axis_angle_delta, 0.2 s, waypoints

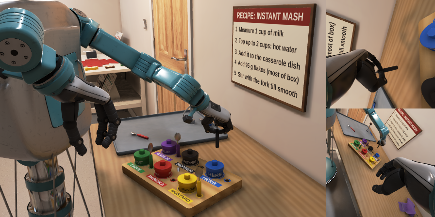R 378 -349 302, 0 0 -100, 50 87 0, 28, tips 15 26 125, 24 68 125, 6 69 125. L 562 193 110, -9 43 -90, -98 -20 0, 0, tips 18 -35 105, 20 -57 108, 6 -45 63. Base. Camera 632 -823 530, -23 92 -31, 97 23 -5

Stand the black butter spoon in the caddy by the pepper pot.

right position: 0.0 0.0 0.0; rotation: 1.00 0.01 0.03 0.1; gripper: 2.8; thumb: 0.0 0.0 0.0
left position: -2.0 -5.6 -0.3; rotation: 0.88 0.14 -0.45 14.3; gripper: 0.0; thumb: 0.1 -0.6 -0.3; index: 0.1 0.8 -0.4; middle: 0.0 0.0 0.0
base: 0.0 0.0 0.0
